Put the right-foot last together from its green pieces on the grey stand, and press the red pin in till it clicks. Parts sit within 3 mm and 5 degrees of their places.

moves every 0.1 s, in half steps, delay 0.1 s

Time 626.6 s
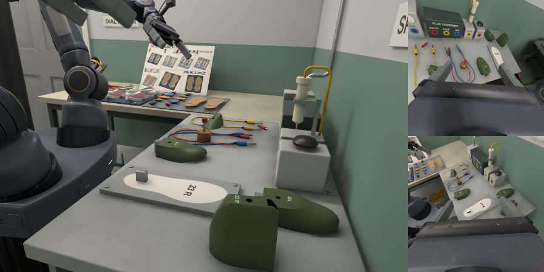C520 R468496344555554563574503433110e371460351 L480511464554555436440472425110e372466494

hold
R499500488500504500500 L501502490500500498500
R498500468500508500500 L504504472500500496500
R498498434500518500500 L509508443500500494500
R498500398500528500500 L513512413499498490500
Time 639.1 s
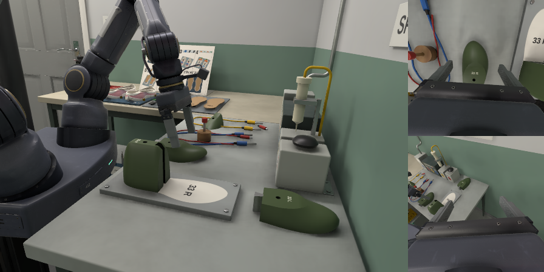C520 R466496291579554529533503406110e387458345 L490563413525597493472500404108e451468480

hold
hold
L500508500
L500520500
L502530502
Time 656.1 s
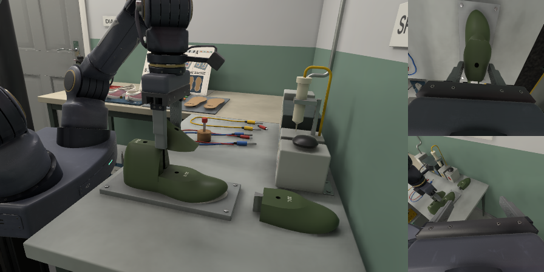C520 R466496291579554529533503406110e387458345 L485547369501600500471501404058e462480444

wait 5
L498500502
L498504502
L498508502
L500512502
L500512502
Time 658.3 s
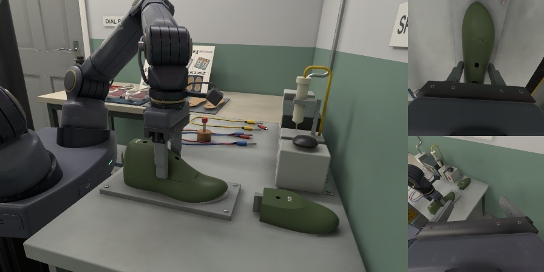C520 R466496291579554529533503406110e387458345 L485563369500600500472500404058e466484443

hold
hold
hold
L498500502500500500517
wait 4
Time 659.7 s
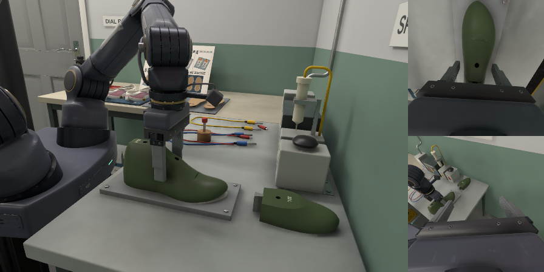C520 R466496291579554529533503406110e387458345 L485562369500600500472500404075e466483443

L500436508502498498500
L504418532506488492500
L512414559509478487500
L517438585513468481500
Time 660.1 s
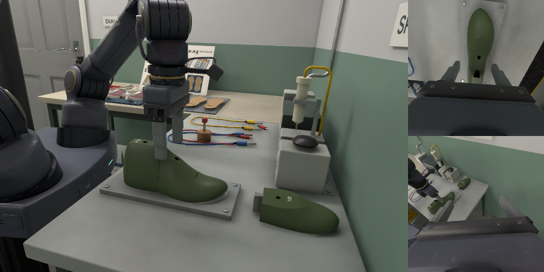C520 R466496291579554529533503406110e387458345 L486548374504600503478504403075e460477448

L522466601517462475471
L523486609516460471500
L523494613514458469500
L523500611512460467500
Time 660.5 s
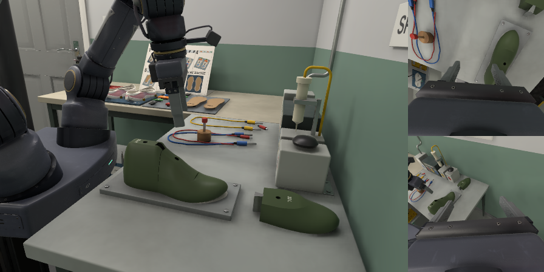C520 R466496291579554529533503406110e387458345 L491541395520596517508515402062e451468459

L523504611512462465500
L523506609510462465500
L520508605506464466500
L521510607504466464500
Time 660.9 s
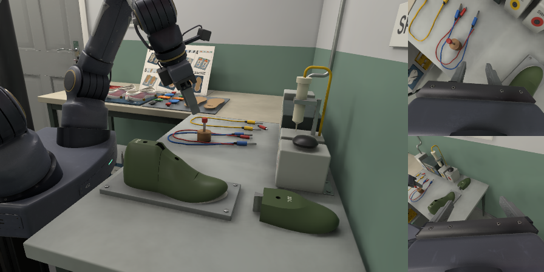C520 R466496291579554529533503406110e387458345 L497542418537587532540516410046e443462467

L520512605504468462500
L518516591502472466500
L513520575502476470500
L507520546501486482500
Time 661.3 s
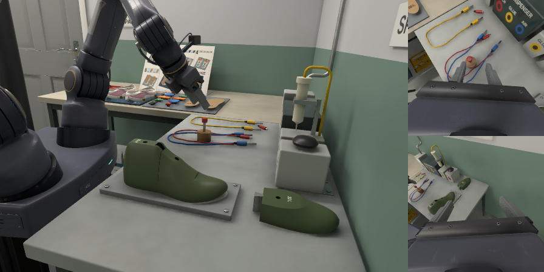C520 R466496291579554529533503406110e387458345 L501546440550575543562503422046e439460472

L501516518500494492500
L500510506
hold
hold
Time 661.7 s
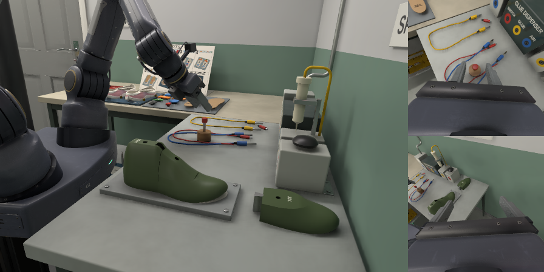C520 R466496291579554529533503406110e387458345 L502549444553572545566499425046e439461472

hold
hold
L500508504
L502520506
L505528510
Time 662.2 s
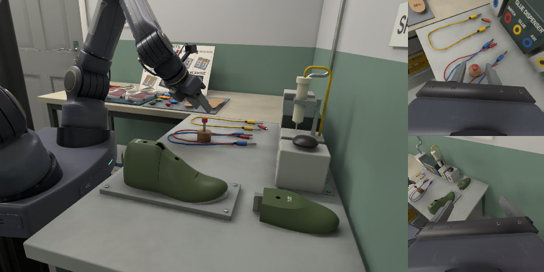C520 R466496291579554529533503406110e387458345 L503551444552572545566500425046e441461471

L507532510
L507530510
L504526508500500500460
L502518506500500500460
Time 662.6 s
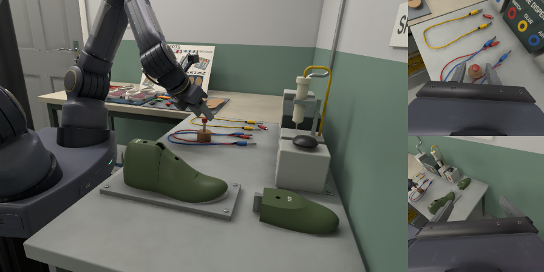C520 R466496291579554529533503406110e387458345 L504557446552572546566500425046e444463469

L502510504500500500460
hold
L498500502500500500463
L498498502
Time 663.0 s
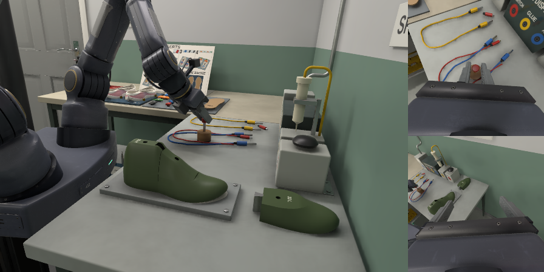C520 R466496291579554529533503406110e387458345 L505559446552572546566500425016e445463468

hold
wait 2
L498490502
L498480500
L496458496500502500500
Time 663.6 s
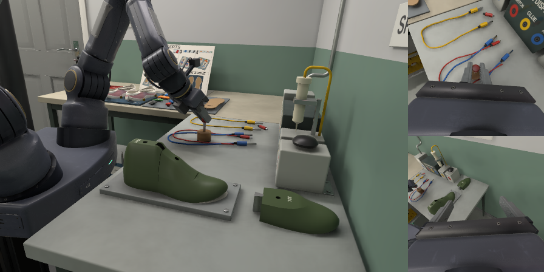C520 R466496291579554529533503406110e387458345 L505558446552572546566500425016e445463469

L495438486500504500500
L491426452500508498500
L485430419500514500500
L480446393500520500500
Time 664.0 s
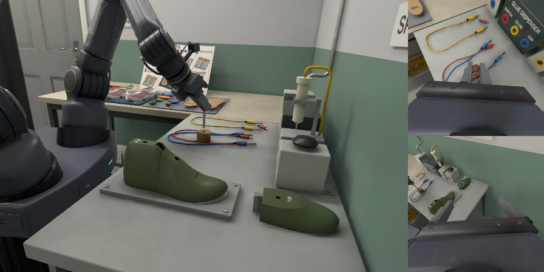C520 R466496292579554529533503406110e387458345 L504547441554572544563500423016e439461471

L479464383500522500500
L479476377500522500500
L476482375500522500500
L477486377500522500500
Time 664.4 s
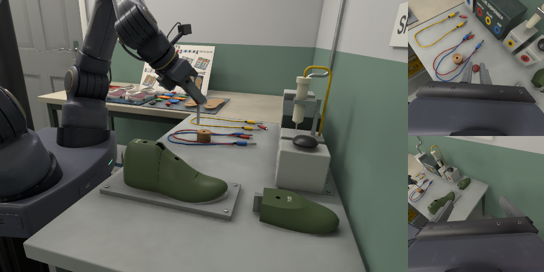C520 R466496291579554529533503406110e387458345 L500538416560572535551500414016e440461461

L476486375498522500500
L477490377498524498500
L477494379500524498500
L479500389500520500500
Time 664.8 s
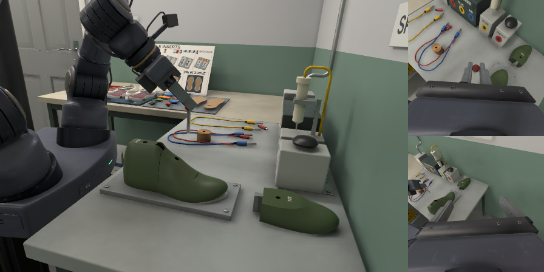C520 R466496291579554529533503406110e387458345 L495535389565572525536500407016e442465446

L482506409500516500500
L489512445498512500500
L495514478
L498508498
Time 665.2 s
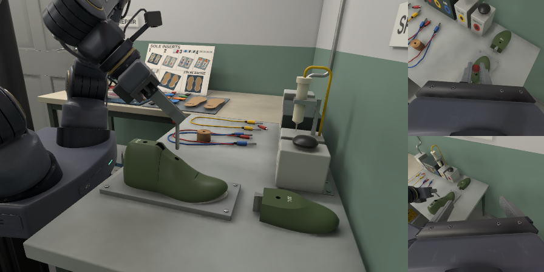C520 R466496291579554529533503406110e386458345 L491537368567572517524501403016e443471433

hold
L498500502
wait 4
L498500502
L498502502498500500500
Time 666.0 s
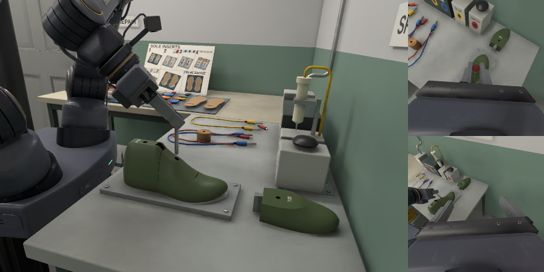C520 R466496291579554529533503406110e387458345 L491538368567572516524500403016e443471433

L498506502
L498508502
L498512502
L500512502
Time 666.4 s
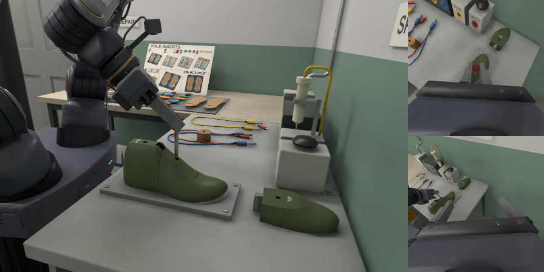C520 R466496291579554529533503406110e387458345 L491540368567573516524500403016e443471432

L500514502
L498518502
L498522504
L498524504
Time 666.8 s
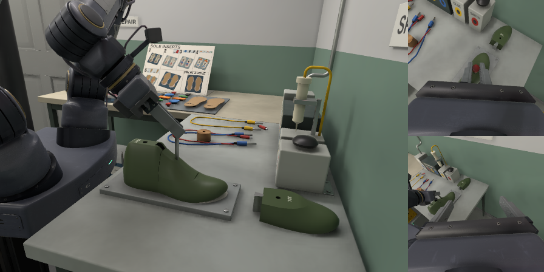C520 R466496291579554529533503406110e387458345 L491544368567573516524499403016e444472431

L498524502
L498520502
L498514502
L498510502
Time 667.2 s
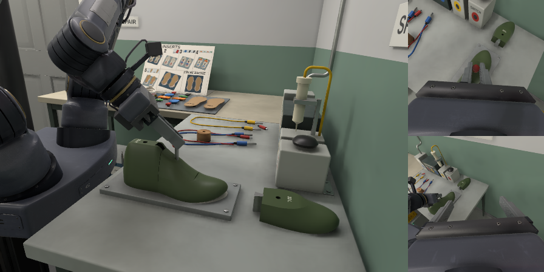C520 R466496291579554529533503406110e387458345 L491549368567573516524500403016e445473430

hold
hold
hold
hold
hold
L498500502500500500512
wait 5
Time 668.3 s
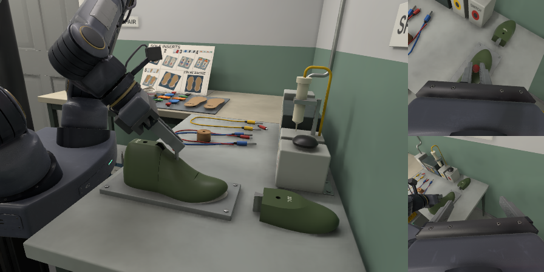C520 R466496291579554529533503406110e387458345 L491550368567572516524500403016e445474430

hold
hold
L498492502
L498482502
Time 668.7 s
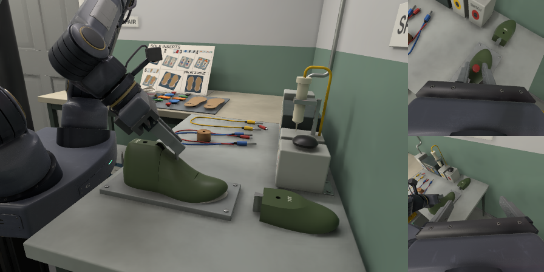C520 R466496291579554529533503406110e387458345 L491550368567573516524500403028e445473430

L498478502
L498478502
L498484502
hold
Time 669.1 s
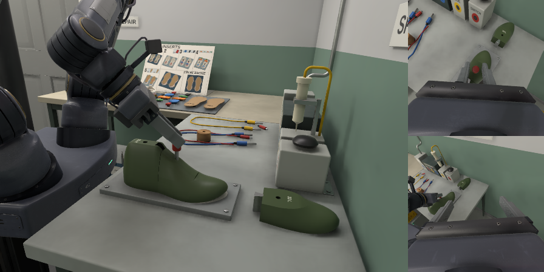C520 R466496291579554529533503406110e387458345 L491546369567573516524499403028e444472431

hold
L498498500500500500472
hold
L498498502
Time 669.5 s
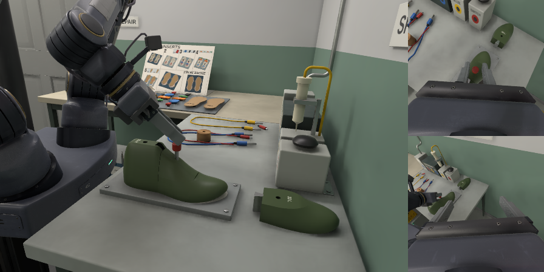C520 R466496291579554529533503406110e387458345 L491545368567573516524500403028e444472431

hold
hold
hold
hold
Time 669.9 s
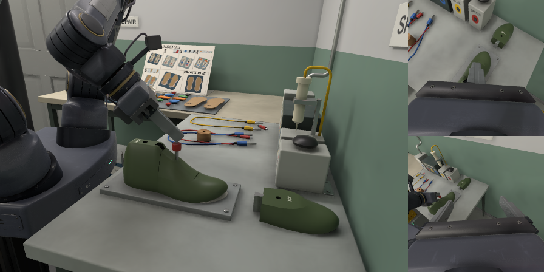C520 R466496291579554529533503406110e387458345 L491545368567573516524500403000e444472431

L498502502
L498506502
L498510502
L500512502
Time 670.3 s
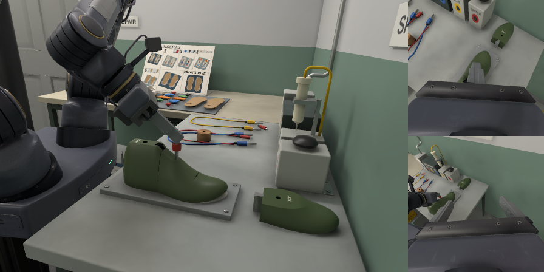C520 R466496291579554529533503406110e387458345 L491546368567572516524499403000e445473431

L498518502
L498522502500500500500
L500520502
L498522504
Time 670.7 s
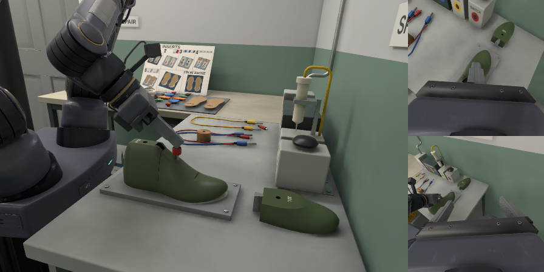C520 R466496291579554529533503406110e387458345 L491548368568572516524499403000e445473430

L498526504
L498528504
L500524504
hold
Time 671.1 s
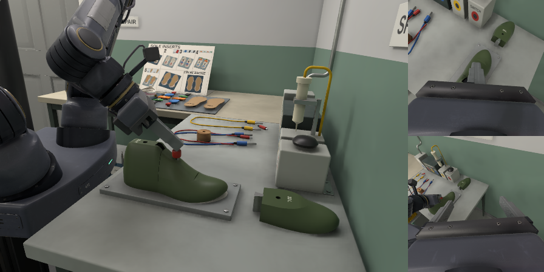C520 R466496291579554529533503406110e387458345 L491550368569571516524499403000e445474429

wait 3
L500510504
L498494504500500504540
L496474506500500504540
L492454506498500502540
L481438513498500500540
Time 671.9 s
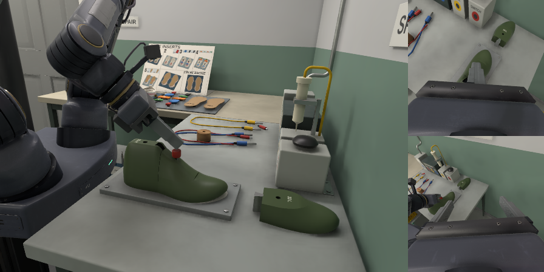C520 R467496291579554529533503406110e387458345 L490546369567572516524499403005e444472432

L469434522500500500540
L458432529500500500540
L454440533500500500540
L452446535500500500535
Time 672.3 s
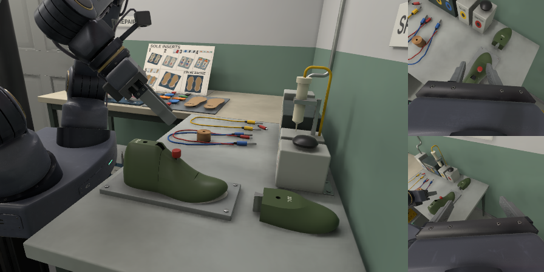C520 R466496291579554529533503406110e387458345 L484532373567572515523499403062e438465440

L456458533
L467472524
L481484515
L490492507
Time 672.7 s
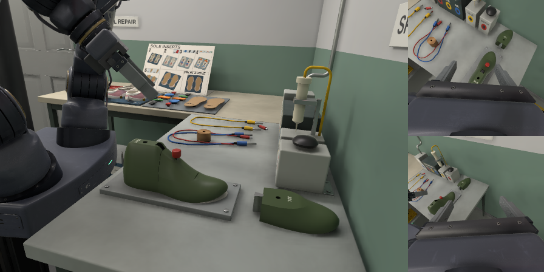C520 R466496291579554529533503406110e387458345 L476525379567573515523499403090e434462446

hold
hold
hold
hold
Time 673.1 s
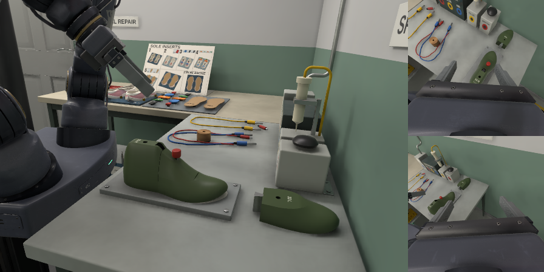C520 R466496291579554529533503406110e387458345 L475524379567573515523499403090e434462446

L500500502
hold
hold
hold
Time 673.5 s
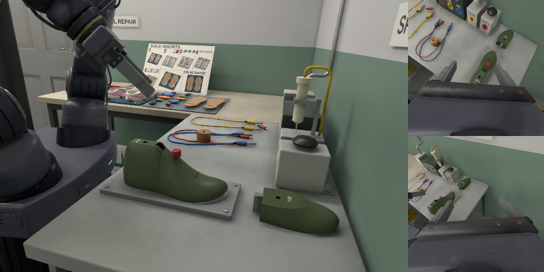C520 R466496291579554529533503406110e387458345 L475524379567573515523499403090e434462446

hold
hold
hold
hold
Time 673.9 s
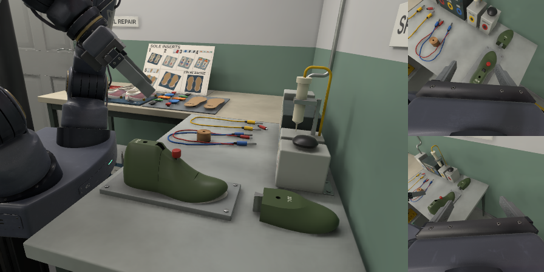C520 R466496291579554529533503406110e387458345 L475524379567573515523499403090e434462446

done
